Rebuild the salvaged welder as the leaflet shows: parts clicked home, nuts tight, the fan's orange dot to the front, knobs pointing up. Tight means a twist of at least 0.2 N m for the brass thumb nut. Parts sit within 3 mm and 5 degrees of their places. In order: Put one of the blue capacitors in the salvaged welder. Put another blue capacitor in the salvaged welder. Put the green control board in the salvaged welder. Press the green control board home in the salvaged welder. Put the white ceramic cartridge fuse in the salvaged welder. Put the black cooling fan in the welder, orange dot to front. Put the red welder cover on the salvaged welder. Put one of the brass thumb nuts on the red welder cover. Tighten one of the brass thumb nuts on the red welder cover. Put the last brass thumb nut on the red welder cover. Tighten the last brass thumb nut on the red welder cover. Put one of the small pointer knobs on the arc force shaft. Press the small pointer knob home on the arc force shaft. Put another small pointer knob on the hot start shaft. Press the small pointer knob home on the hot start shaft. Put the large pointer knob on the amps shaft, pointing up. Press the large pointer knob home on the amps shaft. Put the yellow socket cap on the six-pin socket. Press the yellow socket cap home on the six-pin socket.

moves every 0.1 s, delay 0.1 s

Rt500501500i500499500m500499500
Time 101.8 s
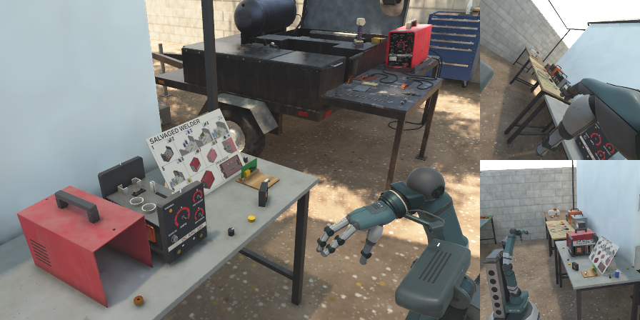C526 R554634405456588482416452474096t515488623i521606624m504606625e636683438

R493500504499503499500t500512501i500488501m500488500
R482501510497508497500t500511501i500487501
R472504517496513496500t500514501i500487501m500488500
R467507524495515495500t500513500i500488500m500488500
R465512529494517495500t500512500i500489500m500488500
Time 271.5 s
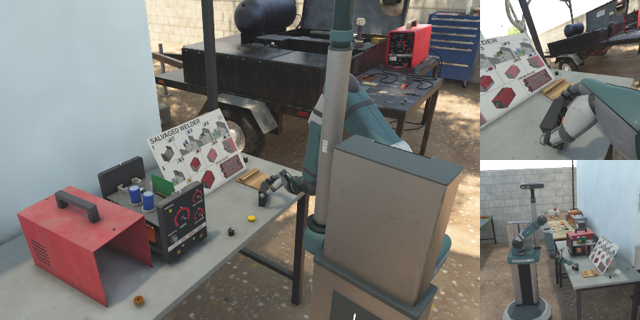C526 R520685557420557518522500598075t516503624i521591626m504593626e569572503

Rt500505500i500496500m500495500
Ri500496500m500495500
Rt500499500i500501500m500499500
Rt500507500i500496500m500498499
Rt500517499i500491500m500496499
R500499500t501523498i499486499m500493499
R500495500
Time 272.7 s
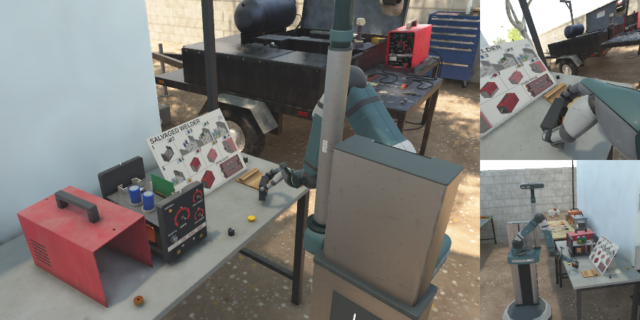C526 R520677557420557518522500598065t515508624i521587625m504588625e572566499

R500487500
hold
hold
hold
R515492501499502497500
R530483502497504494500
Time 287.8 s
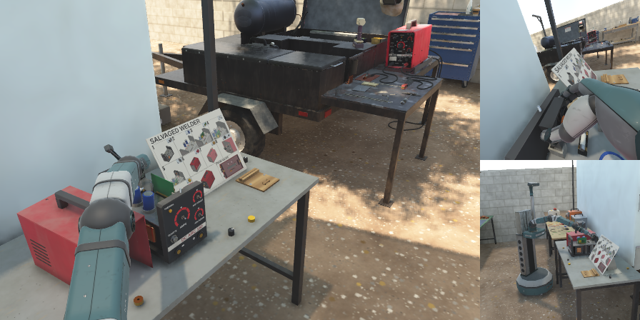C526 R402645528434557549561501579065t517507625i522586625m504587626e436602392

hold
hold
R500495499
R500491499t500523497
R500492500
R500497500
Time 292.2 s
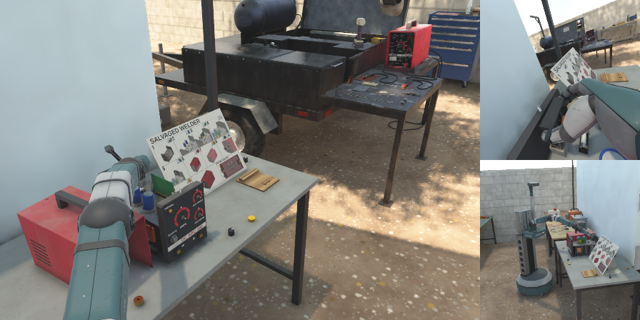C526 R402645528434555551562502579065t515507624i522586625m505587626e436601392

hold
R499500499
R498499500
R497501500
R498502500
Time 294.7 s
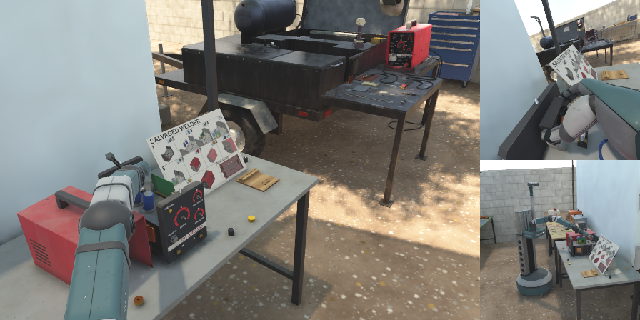C526 R401651528433554551562502579065t517507624i521586625m504587626e436603393

R500505500500500499500
hold
R500505500500500499500t498523497
hold
hold
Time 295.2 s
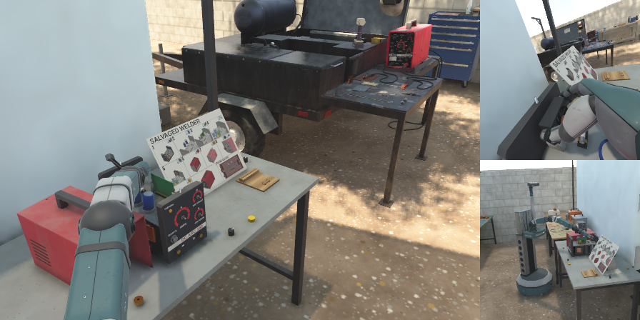C526 R401651528434554551561500579065t518507624i521587625m504587626e435603393

R500500501500500500500
hold
R500501500t497523498
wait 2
Rt498515499i500491500m501495499
Rt500504500i500498500m500499500
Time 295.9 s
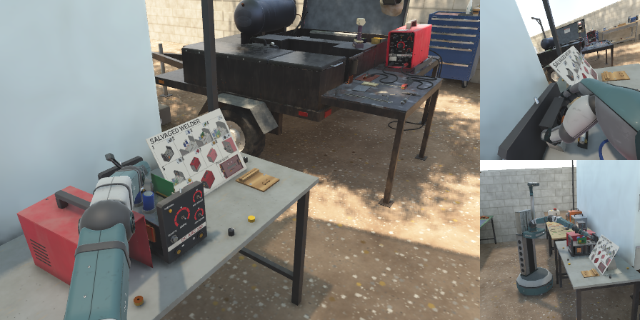C526 R401651528433554551561501579065t517507624i521587625m504587626e436603393

R501501500t500498500i500502500m500502500
Rt500496500i500503500m500503500
Rt499493500i500506500m500506500
R502499499t498489500i500510500m500509500
R507494495500501500500t499493500i500506500m500506500
R511487489t499508500i500493500m500493500
R511478479498501500500t499512500i500488500m500489500
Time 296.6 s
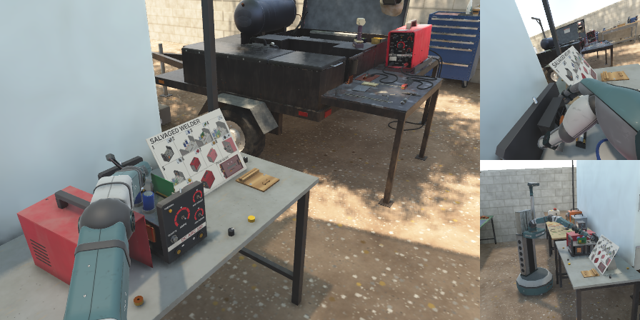C526 R403650527434554552562500579086t516496624i521597625m504597626e436600392

R506470470496501501500t499511500i500489500m500489500
R494464462494499501500t500502500i500501500m500499500
R483462458493498501500t500506500i500497500m500498499
R478461457492497501500t500503500i500496500m500495500
R476461456491497501500t500503500i500496500m500495500
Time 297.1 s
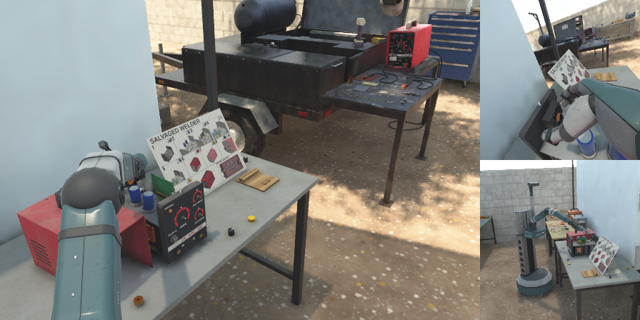C526 R403635510433557548562507578064t515508625i521587626m504586626e437576380

R476461456491497501500t500499500i500500499m500499500
R475462455492496500500t500509499i500495499m500498499
R476463455492496500500t500503500i500497500m500498500
R476465453491496500500t500506500i500495501m500496500
R478472450490496500500t500498500i500500501m500499500
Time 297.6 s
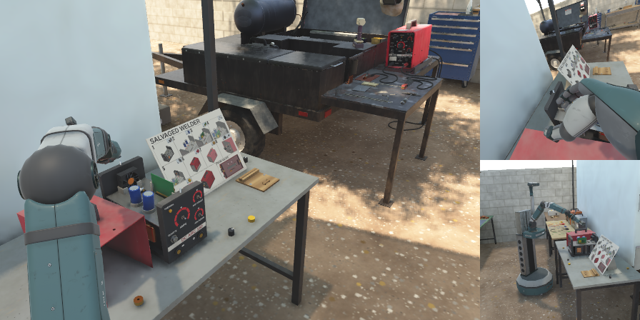C526 R391615487430562536557519580051t515515624i521580625m504581625e437558361

R479481447490496500500i500501500
R482491444489497499500m500501500
R485500441489497499500
R486506440489497499500
R487509440489496498500
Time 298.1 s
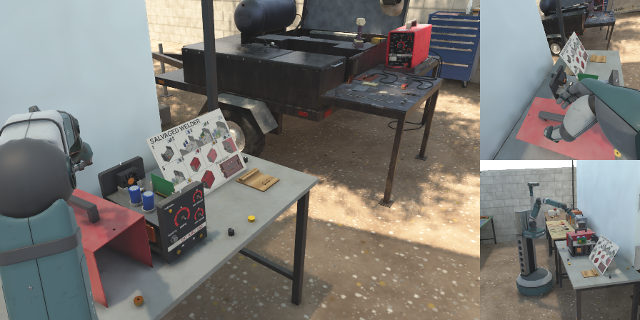C526 R383607458428567521553532578052t515513624i521580625m504580625e439548342

R488510444489496498500
R489509449490496498500
R490507458492497498500
R492505468494497498500
R495503481496498499500
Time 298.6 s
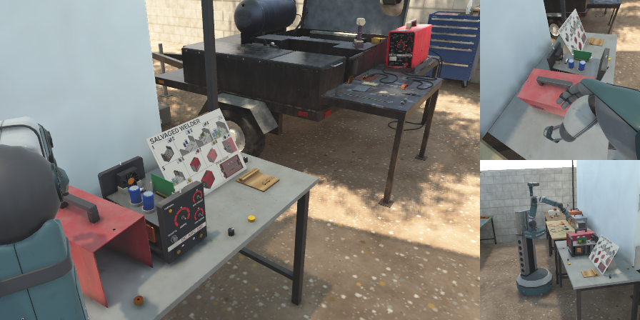C526 R378612430430571506550543575052t515513624i521581625m504580625e442544327

hold
hold
hold
R499500500
hold
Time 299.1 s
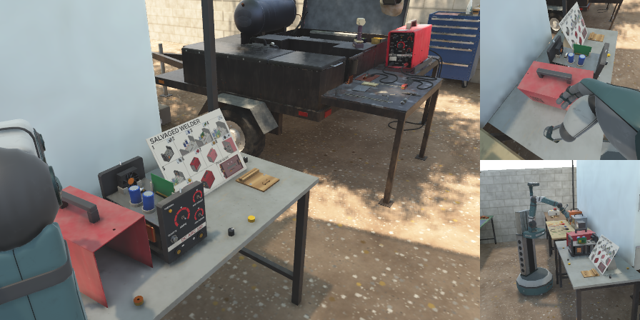C526 R377612425430572502549545574052t515513624i521581625m504580625e443543325

hold
R499500500
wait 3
B500500498
B500500492
B500500482
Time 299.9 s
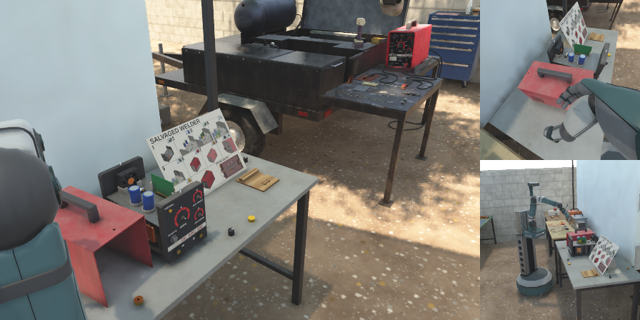C526 R376612425430572502549546574052t515513624i521581625m504580625e443543325

B500500472
R501499501 B500500463
B500500454
R501500501 B500500446
B500500440
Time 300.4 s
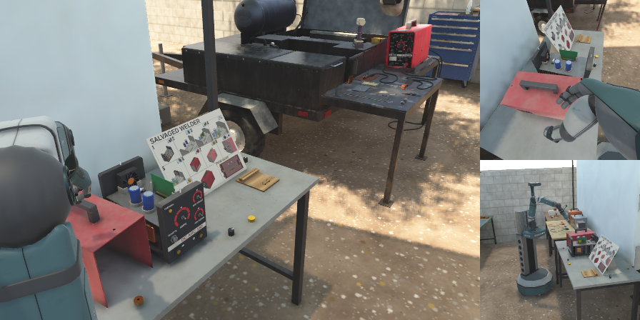C526 R394612434431572511558545567052t515513624i521581625m504580625e446543326

R501500500 B500500434
B500500428
B500500423
B500500420
R501500500 B500500418
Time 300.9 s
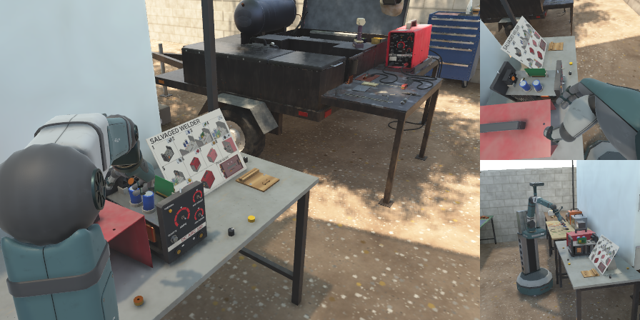C526 R427612444436572526572545552052t515513624i521581625m504580625e453543327

B500500417
B500500417
R500500500500500500500 B500500418
B500500419
B500500423
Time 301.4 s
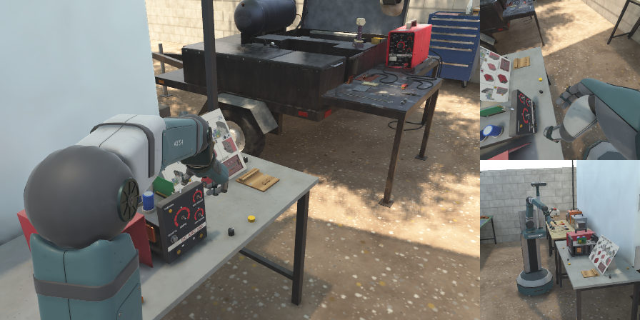C526 R477612445448572546585545525052t515513624i521581625m504580625e462543326

B500500427
B500500433
B500500439
B500500446
B500500454
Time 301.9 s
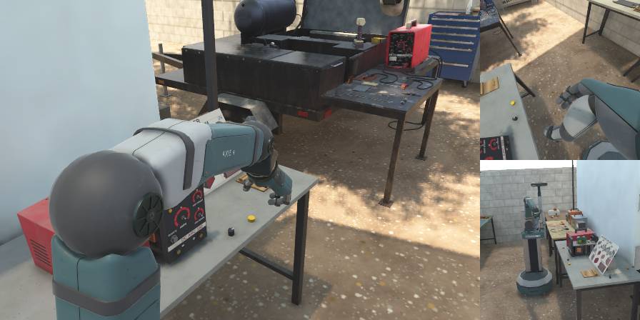C526 R513612434461572558589545503052t515513624i521581625m504580625e469543322

R500500500 B500500462
R499500500 B500500471
B500500481
B500500491
R500500500
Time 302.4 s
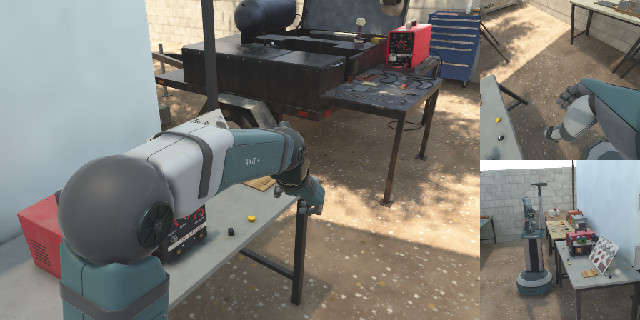C526 R528612427468572562589546493052t515513624i521581625m504580625e472543320

hold
hold
hold
B502500502
B506500508
B512500516
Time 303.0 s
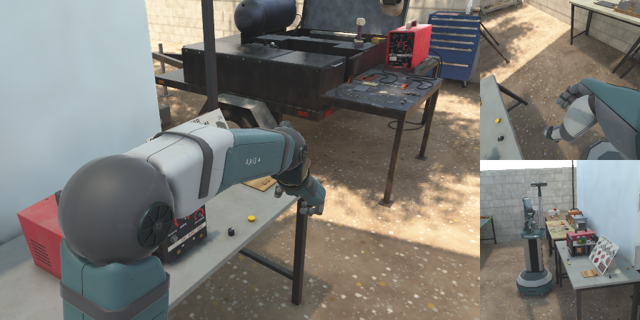C526 R528612427468572562589545493052t515513624i521581625m504580625e472543320

B518500525
R500500501 B524501533
R499500501 B529501542
B535502548
B540502554
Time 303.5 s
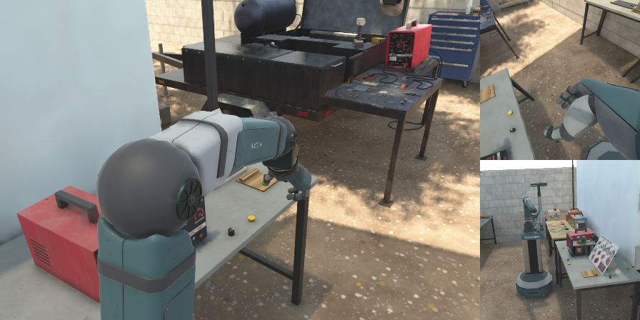C526 R520612443461572558589546504052t515513624i521581625m504580625e478543329

B544502560
B548503565
R499500500 B552503571
B555504575
B557504578
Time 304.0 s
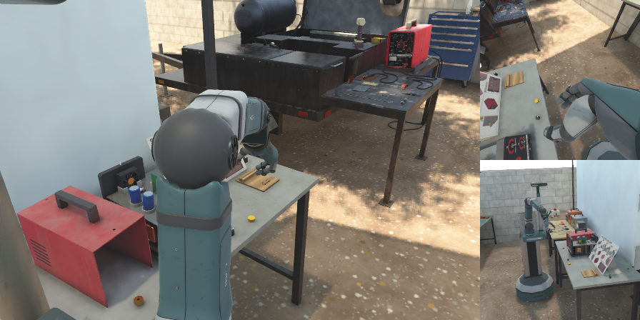C526 R501612473448572547585546525052t515513624i521581625m504580625e486543351

R499500500 B560505581
B561505582
B562505584
R499500500 B562505583
B561505583
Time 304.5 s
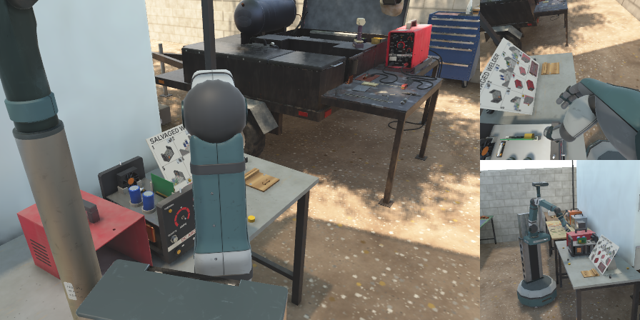C526 R467613504436572529574546550052t515513624i521581625m504580625e490543382

R499500500500500500500 B560505582
B558505579
B556505575
B554504571
B551504567
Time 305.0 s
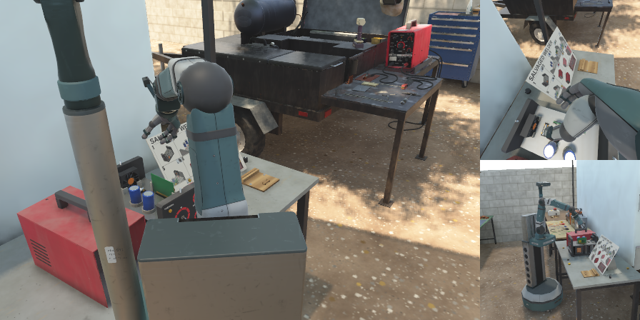C526 R426613522431572508556546569052t515513624i521581625m504580625e484543413

B546504563
R500499500 B542503557
R501499499 B537503548
B532502542
B527502534
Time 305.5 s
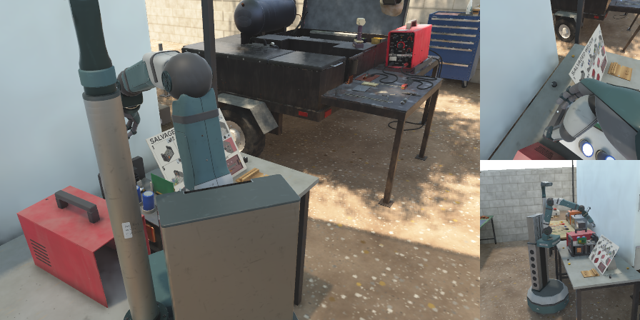C526 R394613527431572493539546580052t515513624i521581625m504580625e473543435

B521501525
R501500500 B515501518
B509501512
R501499500
hold
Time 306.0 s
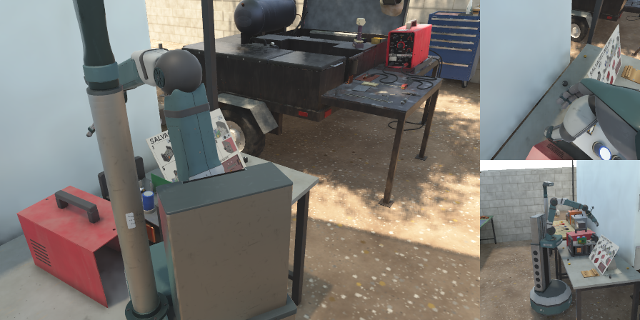C526 R382613528432572488533546583052t515513624i521581625m504580625e467543443

hold
hold
hold
hold
hold
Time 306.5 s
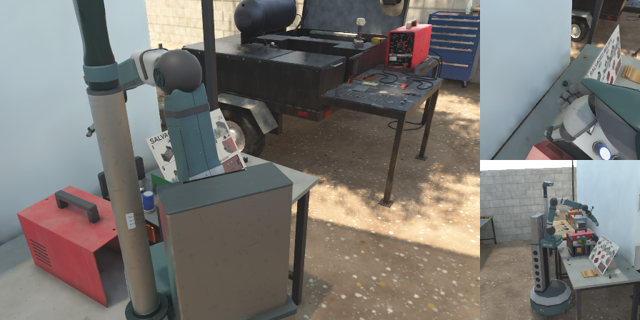C526 R382612528432572488533546583052t515513624i521581625m504580625e467543443

hold
hold
R501505484495500497500 B500500500
R502510467490499494500
R503514454487498491500
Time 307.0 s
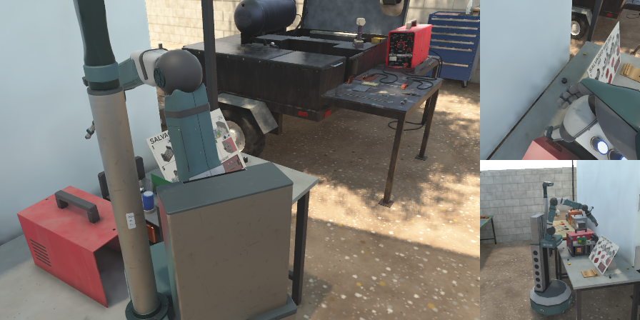C526 R382614523433573484534549580052t515513624i521581625m504580625e468543443

R502517448486498490500
R501518444485497488500
R501517443486496487500
R501516445487496486500
R501516450489496487500
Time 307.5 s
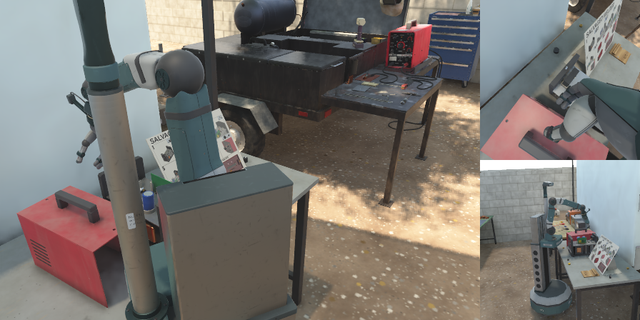C526 R384622498448578465541559570052t515513624i521581625m504580625e469543439

R501513459491496489500
R501510469494497491500
R500505483496498495500
hold
hold
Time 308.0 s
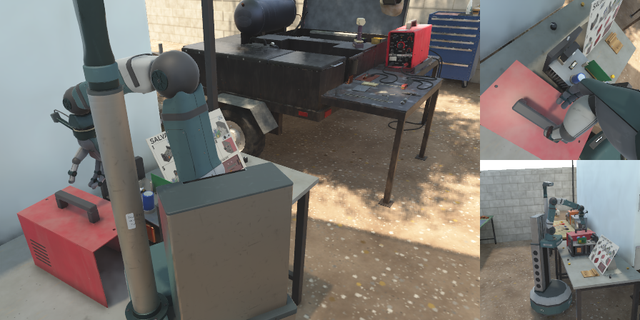C526 R385628479464580452548560564052t515513624i521581625m504580625e466543439

R500500500500500500500
R500501499
R498507495500498500500
R495514491500497500500
R493517490500497500500
R493516490500497500500
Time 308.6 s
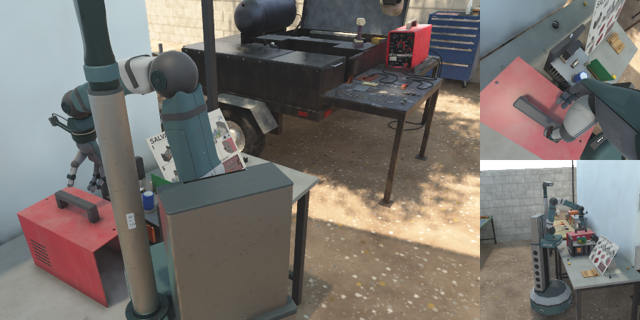C526 R385630477465580451546560565052t515513624i521581625m504580625e465543439

R494515490500496500500
R495514490500497500500
R495513492500497500500
R496510494
R498507496500499500500
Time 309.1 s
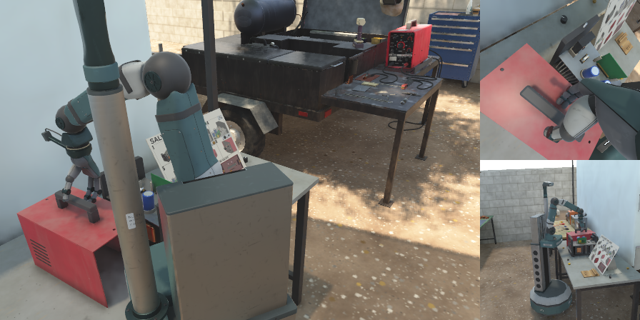C526 R382638472468580449543560567052t515513624i521581625m504580625e462544440

R499504497500499500500
hold
hold
Rt500505500i500495500m500495500
R500500500
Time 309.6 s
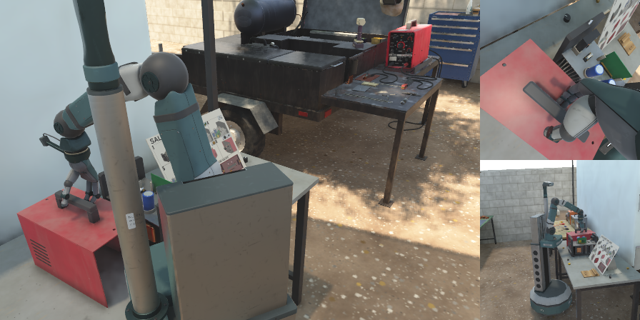C526 R381641470469580448541560568052t515513624i521580625m504580625e461544440

Rt500505500i500495500m500495500
Rt500504500i500495500m500495500
Rt500504500i500495500m500495500
Rt500504500i500495500m500495500
Rt500504500i500495500m500495500
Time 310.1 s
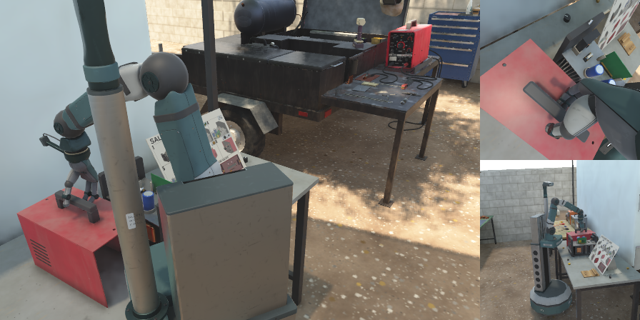C526 R381641470469580448541560568037t515520624i521572625m504571625e460544440

Rt500504500i500495500m500495500
Rt500504500i500495500m500495500
Rt500504500i500495500m500495500
Rt500504500i500495500m500495500
Rt500504500i500495500m500495500
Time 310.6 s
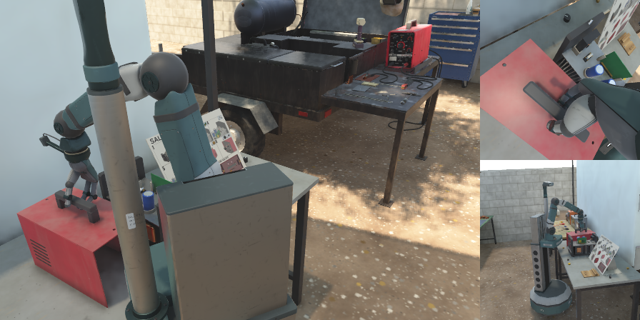C526 R381641470469580448541560568025t515525624i521565625m504565625e460544440

Rt500504500i500495500m500495500
Rt500505500i500494500m500495500
Rt500505500i500496500m500495500
Rt499500500i500500499m500495500
Ri500500499m500495500
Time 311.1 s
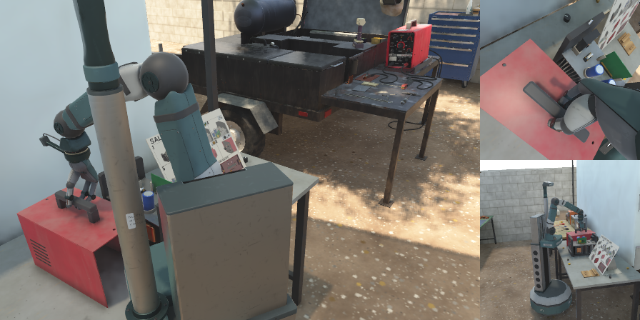C526 R381641470469580448541560568014t516530625i521560626m504556625e460544440

Rm500495500
Rt501509498i500493499m500499499
Rt502516496i499489497m500498498
R500499500t502520494i499487496m500496497
R500494501m500496497
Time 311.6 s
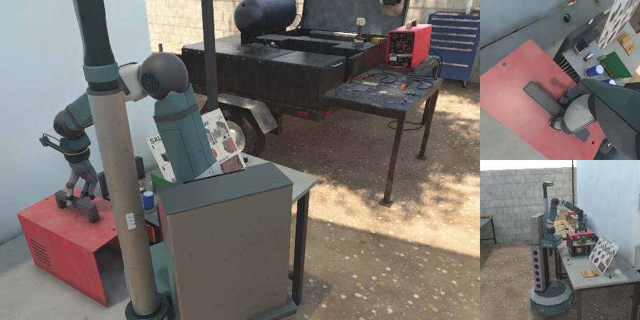C526 R381641470469580448541560568010t515532624i521558625m504554625e460544440

R501488501
R501480501t501516495m500494497
R501474500t502514496
R501469501
R501472502
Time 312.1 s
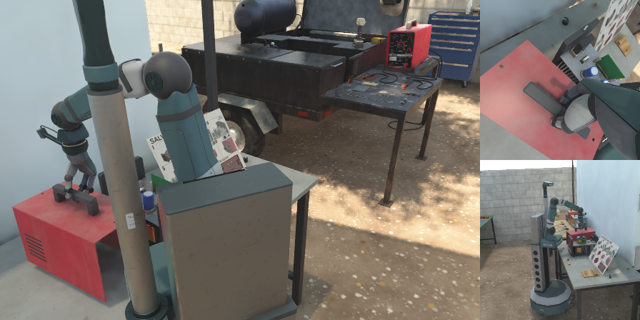C526 R381634470469580448541560568009t514535624i521560626m504555625e463544439

R501482501
R501492500
hold
R501497501
R501494501
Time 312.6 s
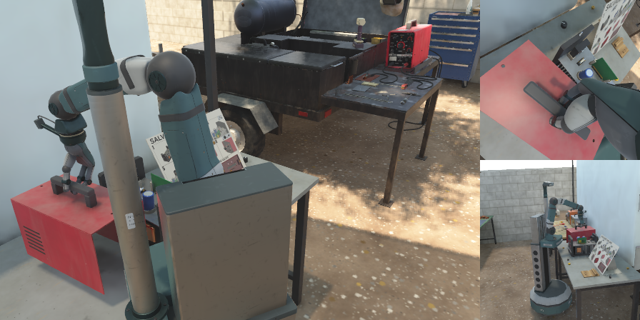C526 R381628470469580448541560568009t515534624i521560626m504555625e465543438

R501482501
R501467500
R502454500
R501447500
R501444501
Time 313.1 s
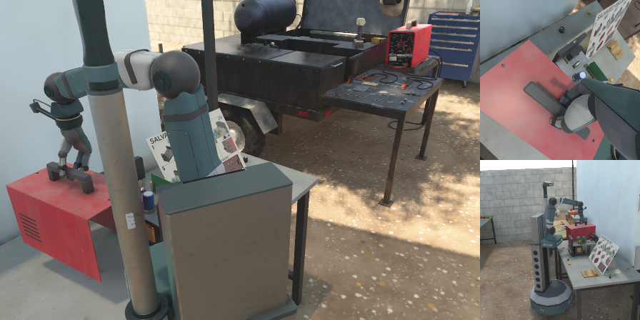C526 R381614470469580449541560568009t515534624i521561626m504555626e467543437

R501444501
R501443501
R501443501
R503445502
R506448505
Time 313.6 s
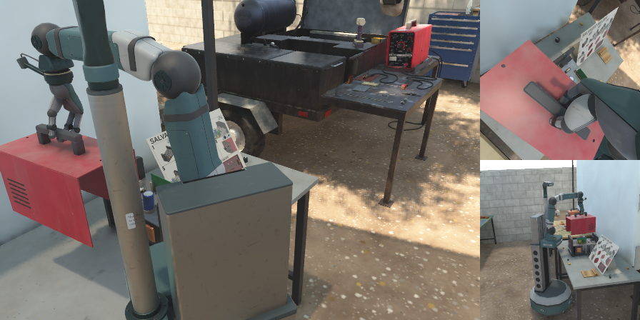C526 R381586471469580449541560568009t515534624i521561626m504555626e468543437

R511455510500501500500t502513496i499485495m501492496
R517464517
R524475524500502500500
R529484529500503500500
R533491533500503500500
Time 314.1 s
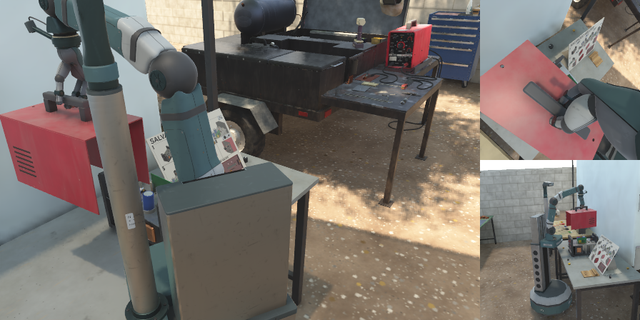C526 R387568477468580449543560568009t515534624i522560626m504555625e466543439

R536496536500504500500
R536500535500504500500
R535501533500504500500
R533502529500503500500
R530503526501503501500
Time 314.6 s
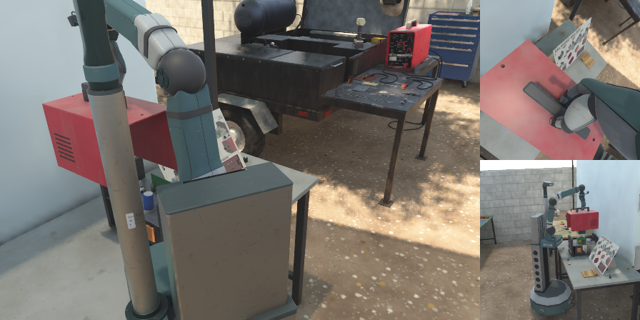C526 R407568497464580452548560564009t515534624i522560626m504555625e470543440

R527506521501503501500
R524508517500502500500
R522511514500502500500
R520513511
R516513507
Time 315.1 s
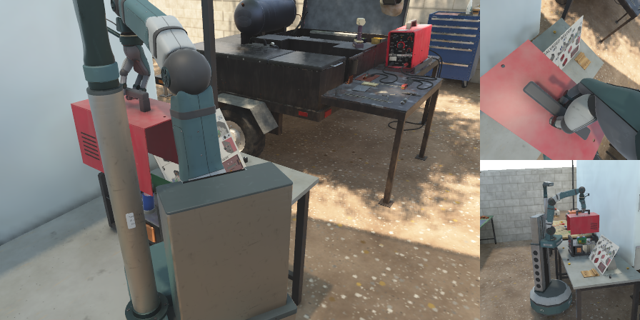C526 R419574507462580454550560562009t515534624i522560626m504555625e473543439

R512512506500501500500
R507511504
R504509501t503513496
R502504500
hold
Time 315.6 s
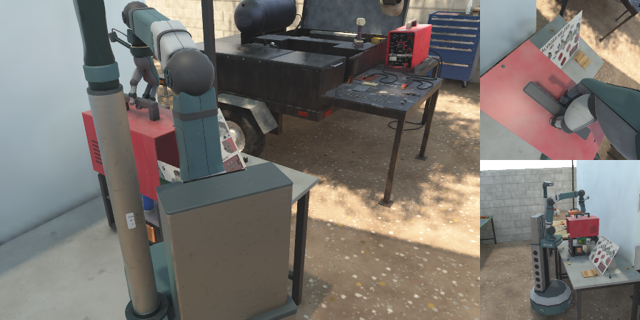C526 R423581509461580454551560562009t515534624i522560626m504555625e474542437

hold
R501497500
hold
R503498500501500500500
R504500500501500501500
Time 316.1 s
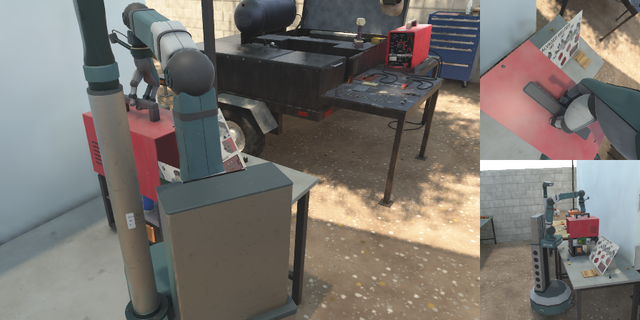C526 R424581509461580454551560562009t516534624i522560626m504555625e474542437

R504506499
R504513499
R503519500
R502522500
R501521500
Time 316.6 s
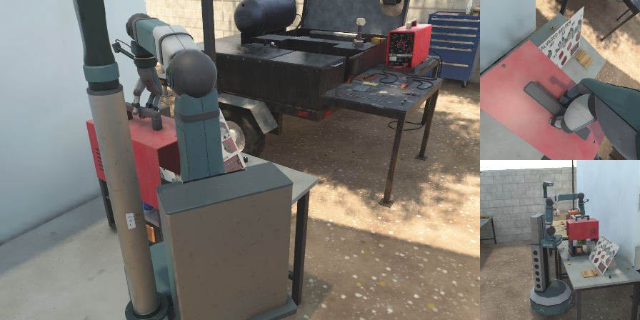C526 R425589509461580455551560562009t516534624i522560626m504555625e476542435

R500519500
R501519500
R501520500
R501521500
R501523500
